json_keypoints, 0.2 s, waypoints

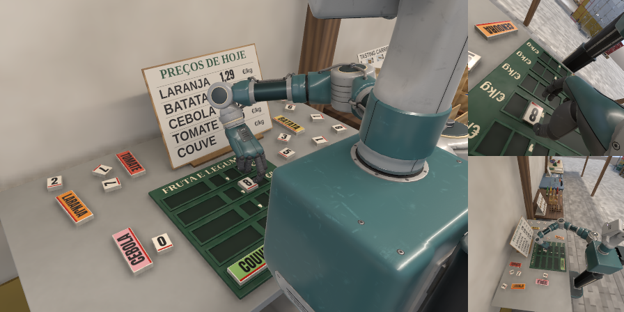R 492 -163 951, 1 0 -100, -100 -8 -1, 54, tips 15 12 124, 24 81 125, 7 81 125, -10 40 66, -21 39 59. Base. Camera -98 316 1536, 66 -48 -58, -57 -82 3
{"arm": {"points": [490.6, -163.2, 1071.4, 528.7, -160.4, 951.8, 454.9, -166.3, 951.1], "thumb": [14.6, 12.3, 124.4], "index": [23.7, 81.2, 125.5], "middle": [6.5, 81.5, 125.3], "ring": [-10.1, 39.9, 65.6], "little": [-21.2, 39.4, 59.5]}, "base": [0.0, 0.0, 0.000]}

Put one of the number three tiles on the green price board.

{"arm": {"points": [490.6, -163.1, 1071.4, 528.5, -160.3, 951.8, 455.2, -166.2, 951.0], "thumb": [14.7, 12.7, 124.4], "index": [23.7, 80.9, 125.5], "middle": [6.5, 80.7, 125.3], "ring": [-10.2, 39.9, 65.7], "little": [-21.2, 39.4, 59.2]}, "base": [-8.4, -28.1, 0.060]}
